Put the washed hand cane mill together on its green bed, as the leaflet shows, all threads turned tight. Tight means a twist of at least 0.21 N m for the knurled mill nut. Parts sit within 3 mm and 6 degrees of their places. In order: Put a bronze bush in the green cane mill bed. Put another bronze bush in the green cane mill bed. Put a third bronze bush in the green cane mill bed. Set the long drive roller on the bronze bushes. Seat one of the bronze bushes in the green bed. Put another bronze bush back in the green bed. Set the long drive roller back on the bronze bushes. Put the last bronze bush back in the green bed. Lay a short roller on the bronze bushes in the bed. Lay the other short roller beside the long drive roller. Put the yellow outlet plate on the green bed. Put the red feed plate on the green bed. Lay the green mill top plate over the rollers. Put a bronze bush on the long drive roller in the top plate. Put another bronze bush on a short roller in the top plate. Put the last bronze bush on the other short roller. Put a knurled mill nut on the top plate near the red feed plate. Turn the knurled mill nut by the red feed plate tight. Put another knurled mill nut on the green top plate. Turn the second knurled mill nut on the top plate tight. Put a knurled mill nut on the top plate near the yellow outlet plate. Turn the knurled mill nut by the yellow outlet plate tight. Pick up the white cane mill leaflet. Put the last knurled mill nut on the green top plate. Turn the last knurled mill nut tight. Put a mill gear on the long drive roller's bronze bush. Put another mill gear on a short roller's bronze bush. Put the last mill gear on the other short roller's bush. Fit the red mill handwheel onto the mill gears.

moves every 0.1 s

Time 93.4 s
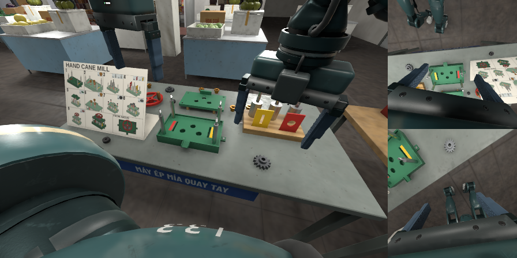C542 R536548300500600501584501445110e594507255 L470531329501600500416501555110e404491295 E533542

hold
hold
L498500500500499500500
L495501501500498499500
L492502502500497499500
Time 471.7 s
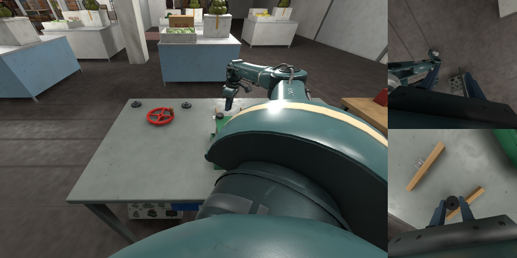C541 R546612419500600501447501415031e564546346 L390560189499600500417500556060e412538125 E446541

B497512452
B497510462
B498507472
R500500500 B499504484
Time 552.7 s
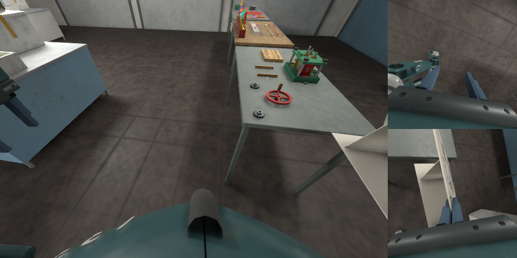C546 R665567311552581526586450485003e635535223 L408559300500600500503500600060e366536247 E503546

R499498502
hold
hold
hold
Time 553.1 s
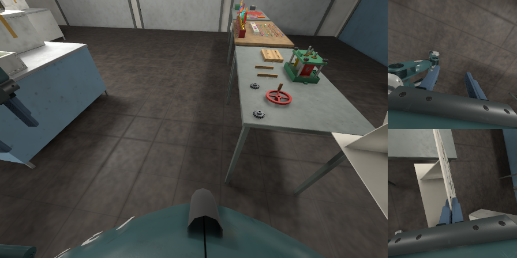C546 R665567311552581526586450485003e635535223 L408559300500600500503500600060e366536247 E503546

B501500500
B505499500
B513499500
B522498500
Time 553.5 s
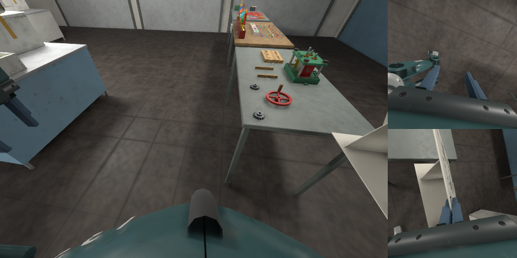C546 R665566312552581526586450485003e635535224 L408559300500600501503499600060e366536247 E503546

B531496501
R500500501 B539495501
B547495501
B554494500
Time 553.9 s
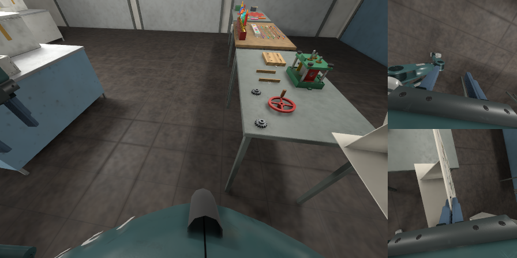C546 R665567311552581526586451485003e634535221 L408559300500600501503499600060e366536244 E503546

B558493500
B563493501
B566493501
B568492501
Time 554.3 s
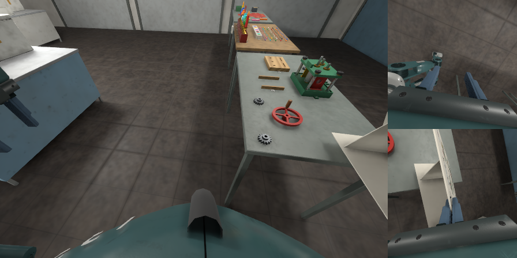C546 R665567311552581526586450485003e634535219 L408559300500600500503500600060e366536243 E503546

B568492501
B569492501
B567493501
B564493501
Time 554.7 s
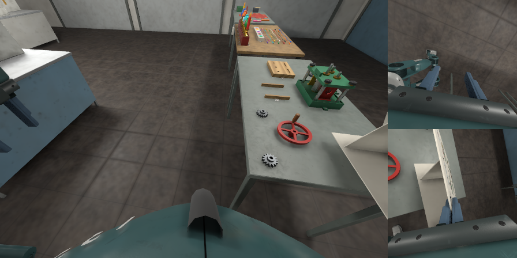C546 R665567311552582526586451485003e635535223 L408559300500600500503500600060e366536247 E503546

B559493501
B554494501
B547495500
B541495500
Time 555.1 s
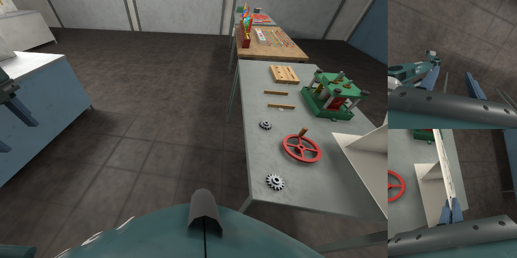C546 R665567311552582526586450485003e634535221 L408559300500600500503500600060e366536244 E503546

B533496500
B525497501
B516498501
hold
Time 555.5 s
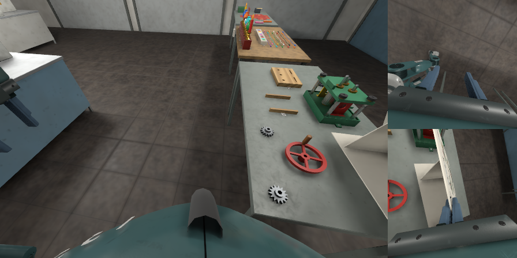C546 R665567311552582526586450485003e635535223 L408559300499600500503500600060e366536246 E503546

hold
hold
hold
hold
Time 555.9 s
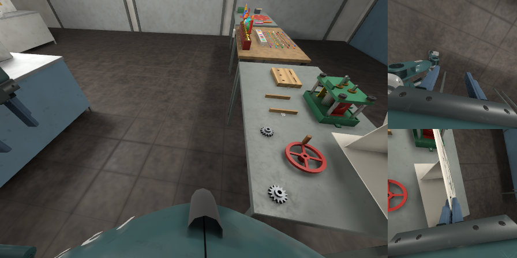C546 R665567311552581526586450485003e635535223 L408559300500600500503500600060e366536247 E503546

hold
hold
R502501509
R505504519
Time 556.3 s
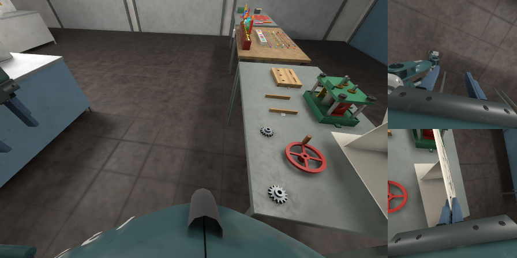C546 R666567314552581526586450485003e635536225 L408559300500600501503499600060e366536247 E503546

R506507525500501499500
R506509525
R505511519
R503513512
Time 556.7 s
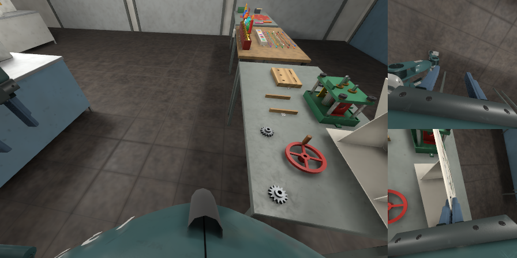C546 R668572323552581526585450484003e635539234 L408559300500600500503500600060e366536247 E503546

R501513507
R501512504
R500507503
R500502501
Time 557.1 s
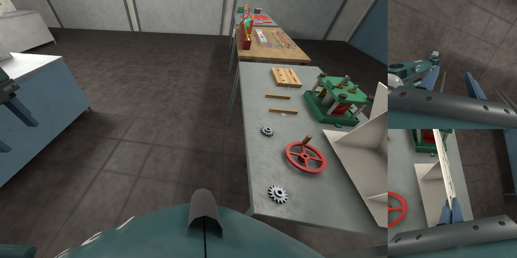C546 R668577325552581526585450484003e635540236 L408559300500600500503500600060e366536247 E503546

hold
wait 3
R500498499
hold
R499498499
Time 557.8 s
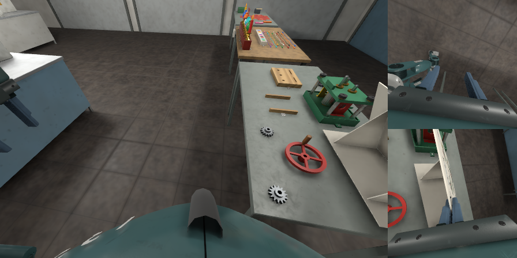C546 R668576325552581526585450484003e635540236 L408559300500600500503500600060e366536247 E503546

hold
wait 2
R500500500
R500502500
R500504500
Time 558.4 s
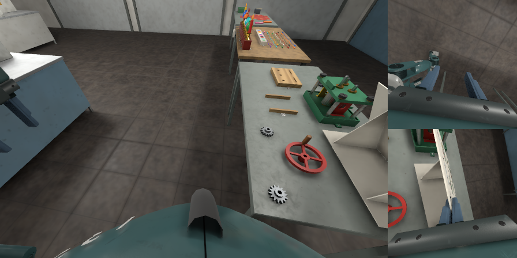C546 R668577325552581526585450484003e635540236 L408559300500600500503500600060e366536247 E503546

R500504499
R500504499
R499504500
R499503500
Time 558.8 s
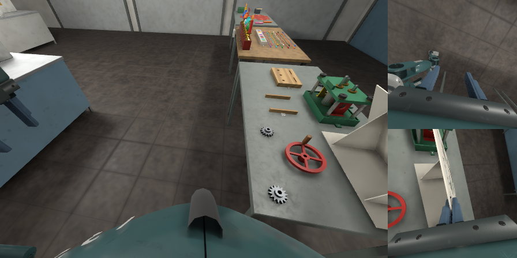C546 R668579325552581526585450484003e635540236 L408559300500600500503500600060e366536247 E503546

R499503500
R500503500
R500504500
hold
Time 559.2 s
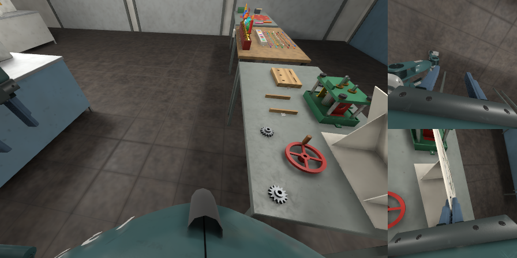C546 R669581325553581526585449484003e635540236 L408559300500600501503500600060e366536247 E503546

R500499500500500500500
hold
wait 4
R499500499
R499502499500500501523
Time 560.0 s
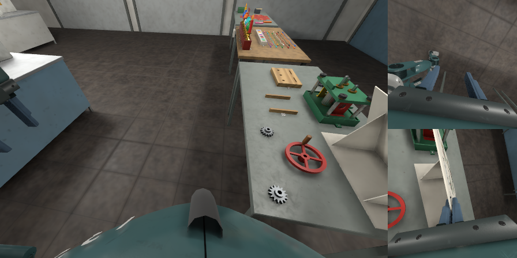C546 R668580325553581526585450484003e635540236 L408559300500600500503500600060e366536247 E503546

hold
hold
hold
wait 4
R500499500
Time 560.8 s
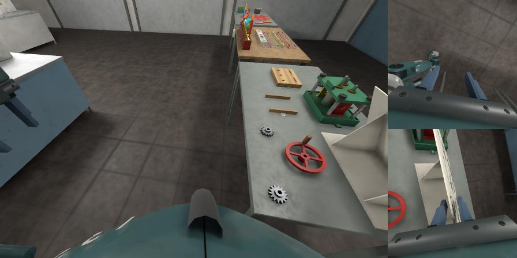C546 R668581325552581526585450484026e635540236 L408559300500600500503500600060e366536247 E503546

R496493499
R492486498
R488480497
R487477497
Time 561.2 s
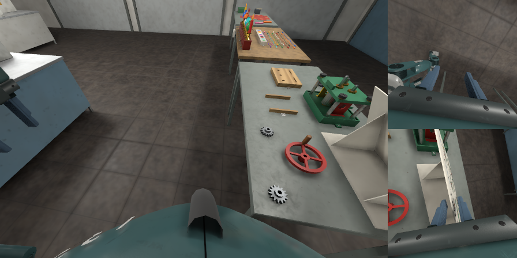C546 R665576324552581526585450484026e635539235 L408559300500600500503500600060e366536247 E503546

R487475497
R488473497
R489468498
R490465498
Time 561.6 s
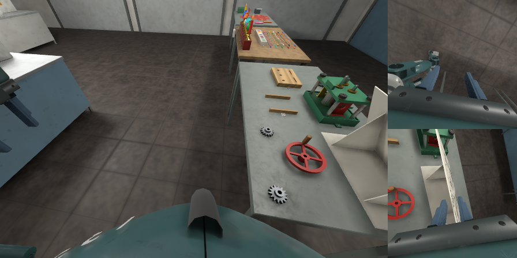C546 R660563323552581526585450484026e635538236 L408559300500600500503500600060e366536247 E503546

R493471499
R495480499
R498490499
hold
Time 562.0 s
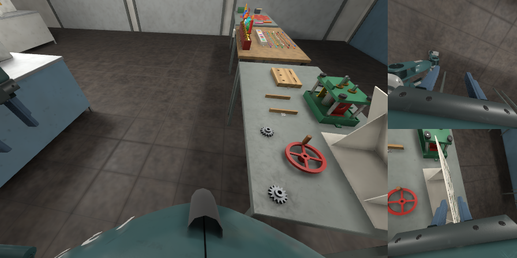C546 R658554322552581526585451484026e635538239 L408559300500600500503500600060e366536247 E503546

hold
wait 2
R500501501
hold
R500501501
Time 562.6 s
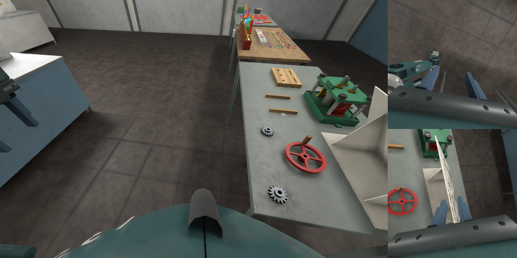C546 R658554322552581526585451484026e635538239 L408559300500600500503500600060e366536247 E503546

hold
R500500500
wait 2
B501501502
B501503504
B502505505
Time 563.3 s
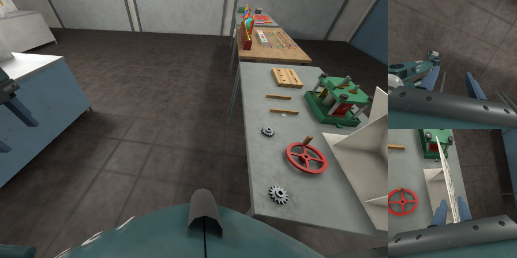C546 R658555322552581526585451484026e634538239 L408559300499600500503500600060e366536247 E503546

B502507507
B503508509
B504509511
B505510512
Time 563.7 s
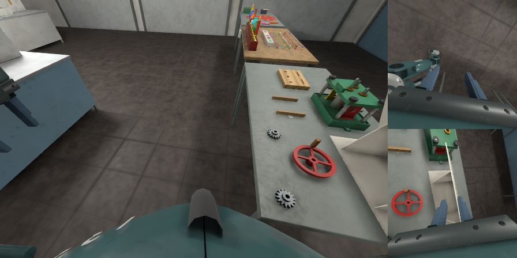C546 R658554322552581526585451484026e634538240 L408559300500600501503499600060e366536247 E503546

B505512514
B505514516
B506516517
B507517519
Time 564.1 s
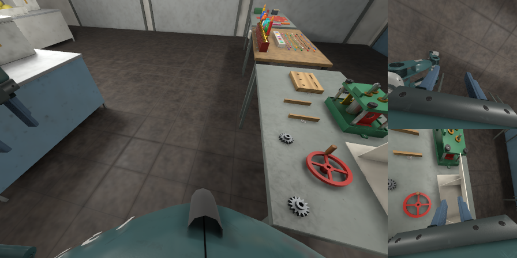C546 R658554322552581526585451484026e635538239 L408559300500600501503499600060e366536247 E503546

B507518521
B508519522
B508521524
B509523525
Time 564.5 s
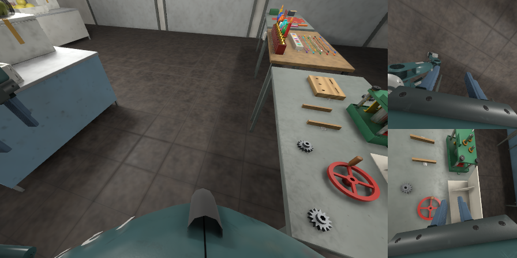C546 R658554322552581526585451484026e633538241 L408559300500600501503499600060e365536246 E503546

B509524527
B510525529
B510526530
B510527530
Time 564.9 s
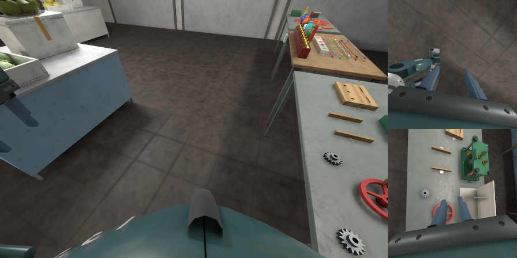C546 R658554322552581526585451484026e633538241 L408559300500600501503499600060e365536246 E503546

B511529533
B512530534
B512531535
B512532536
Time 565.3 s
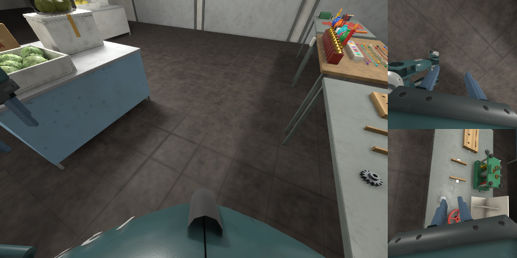C546 R658555322552581526585450484026e635538239 L408559300500600500503500600060e366536247 E503546

B512533537
B513534538
B513535539
B513536541
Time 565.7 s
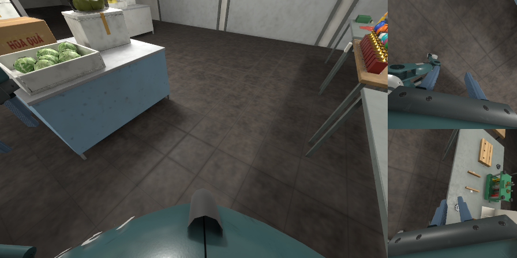C546 R658555322552581526585451484026e635538239 L408559300500600500503500600060e366536247 E503546

B513536541
B514537542
B514537542
B515539544
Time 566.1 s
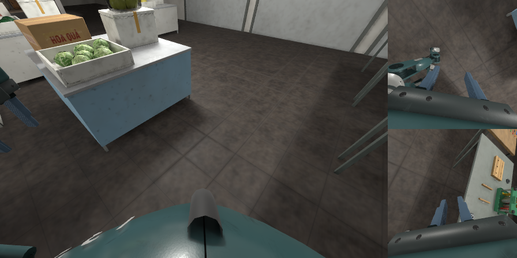C546 R658555322552581526585451484026e632538242 L408559300500600501503499600060e364536246 E503546

B515540545
B515540545
B514540545
B515540546
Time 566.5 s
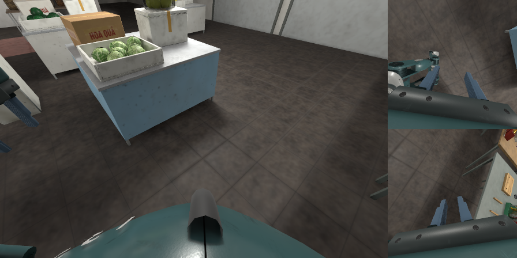C546 R658555322552581526585450484026e635538239 L408559300500600500503500600060e366536247 E503546

B515541547
B515541546
B515542547
B516542548
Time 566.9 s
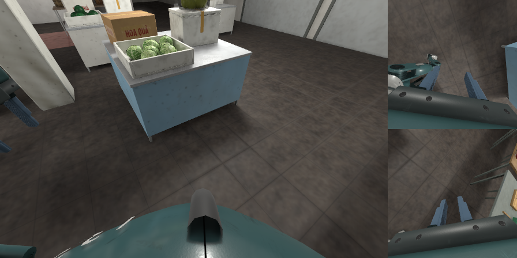C546 R658555322552581526585451484026e634538239 L408559300500600501503499600060e366536247 E503546

B515542547
B515542547
B516542547
B516542547
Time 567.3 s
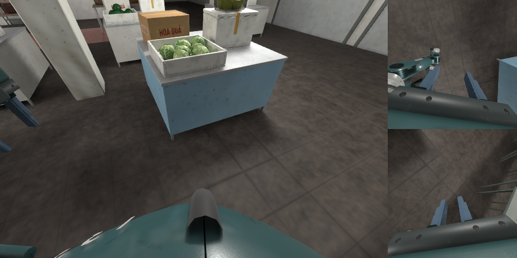C546 R658555322552581526585451484026e632538243 L408559300500600501503499600060e363536246 E503546

B515542547
B515541547
B515541547
B515541546
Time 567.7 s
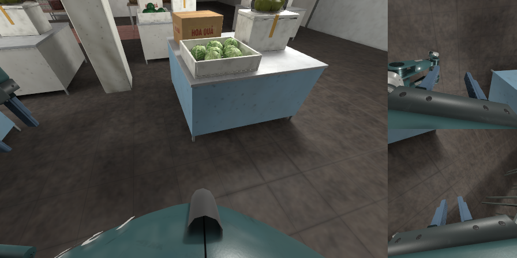C546 R658554322552581526585450484026e635538239 L408559300500600501503499600060e366536247 E503546

B515541546
B515540545
B515540545
B515539544
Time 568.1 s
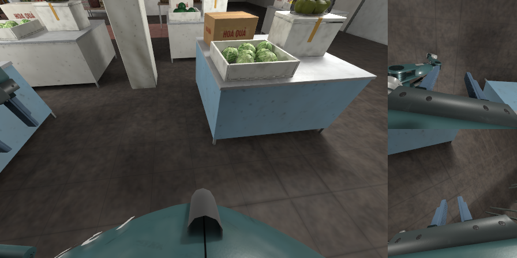C546 R658555322552581526585450484026e635538239 L408559300500600501503499600060e366536247 E503546

B514539544
B514538542
B513536541
B513536541
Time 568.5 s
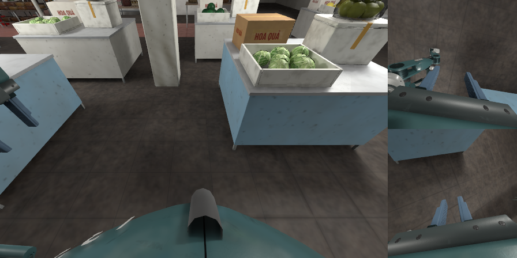C546 R658554322552581526585450484026e635538239 L408559300500600501503499600060e366536247 E503546

B513535540
B513535539
B513533538
B513532537
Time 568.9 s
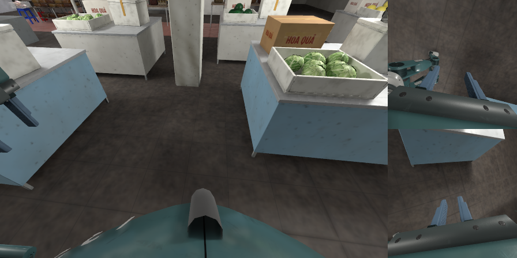C546 R658554322552581526585450484026e635538239 L408559300500600500503500600060e366536247 E503546

B512532536
B511531535
B511530533
B511528531
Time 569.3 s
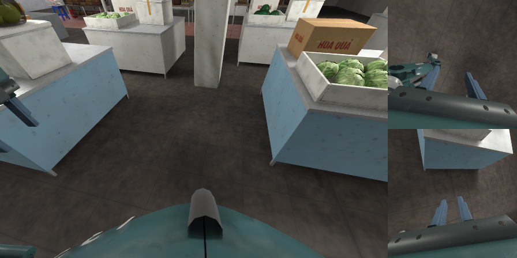C546 R658554322552581526585450484026e635538239 L408559300500600501503499600060e367536247 E503546

B511526530
B510525529
B509525528
B509524527
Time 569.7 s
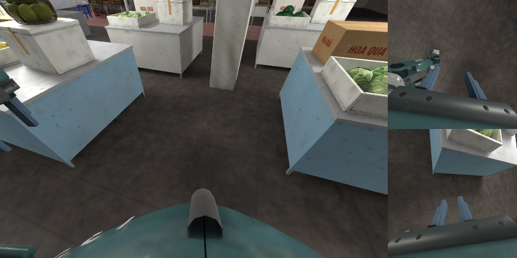C546 R658555322552581526585450484026e633538241 L408559300500600500503500600060e365536246 E503546

B509522525
B508520523
B507519521
B507517520
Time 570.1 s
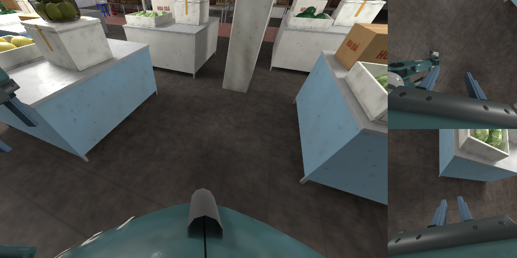C546 R658554322552581526585450484026e635538239 L408559300500600500503500600060e366536247 E503546

B506516519
B506515517
B505513514
B505511513
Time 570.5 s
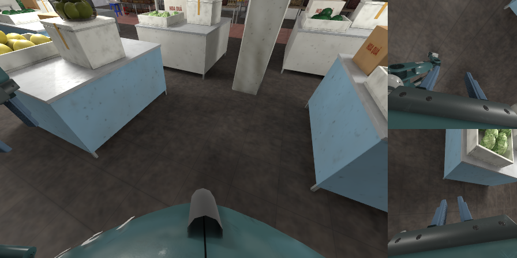C546 R658554322552581526585450484026e635538239 L408559300500600501503500600060e366536247 E503546

B504510512
B504509510
B503507508
B502505506
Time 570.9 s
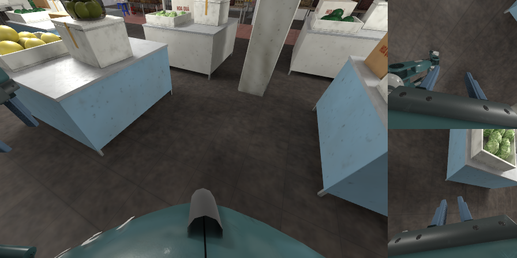C546 R658554322552581526585450484026e634538239 L408559300500600500503500600060e366536247 E503546

B501504504
B501502502
hold
hold
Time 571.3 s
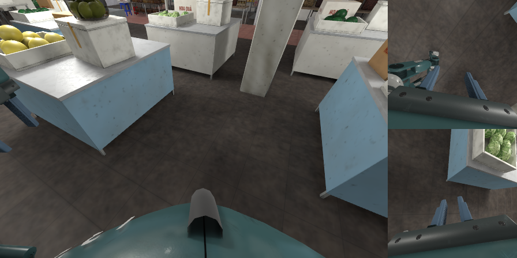C546 R658554322552581526585450484026e635538239 L408559300500600500503500600060e366536247 E503546

hold
hold
hold
hold
R490501495498500503503
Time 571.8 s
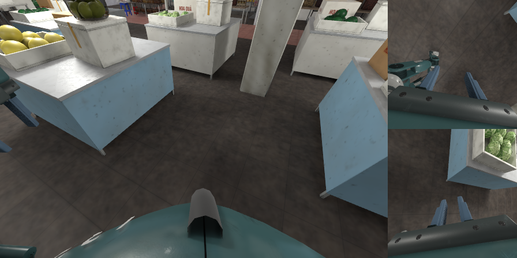C546 R658554322552581526585451484026e635538239 L408559300500600500503500600060e366536247 E503546

R478502488497500506510
R465503481495499510500
R454505476493499513507
R449505473492499515500
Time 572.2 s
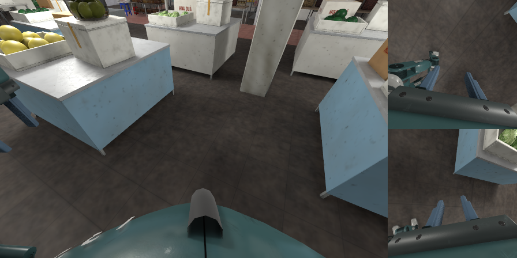C546 R643556315540589520592462488043e635538237 L408559300500600500503500600060e366536247 E503546

R446506471491499516507
R446505471491499516500
R445505471491499516507
R447504472492499516500
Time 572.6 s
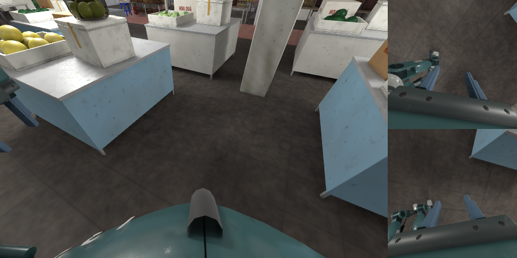C546 R620558303518598509598482493057e635537235 L408559300500600500503500600060e366536247 E503546

R450504473492499515503
R461503478493500512500
R473502486495500508500
R486501493
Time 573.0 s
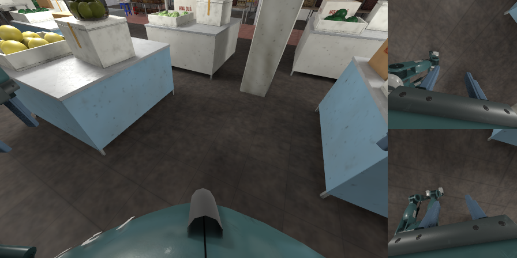C546 R603560294502600500600498495060e635537234 L408559300500600500503500600060e366536247 E503546

R496500498499500502500
hold
hold
hold
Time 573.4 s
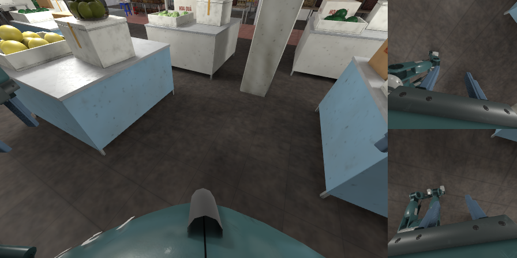C546 R602559293500600500600500495060e635537234 L408559300500600500503500600060e366536247 E503546

B499502503
B498505509
R499500500 B496508516
B494512523
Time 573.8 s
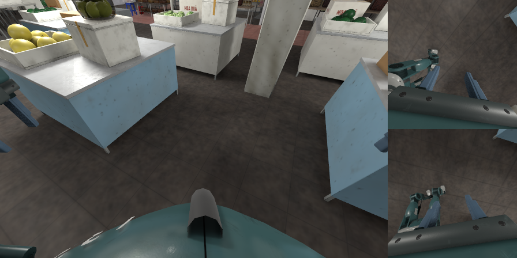C546 R602560293500600500600500495060e636537233 L408559300499600500503500600060e367536248 E503546

B492515529
B491518536
B489521542
B488524547
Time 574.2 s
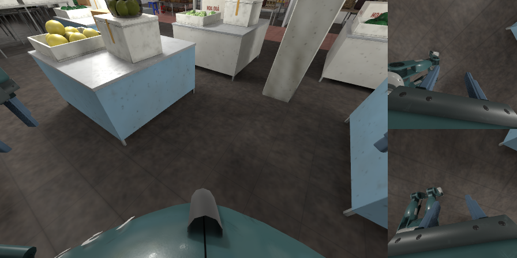C546 R602560293500600499600500495060e636537232 L408559300499600500503500600060e368536250 E503546

B486526551
B485528556
B483530561
B482532565
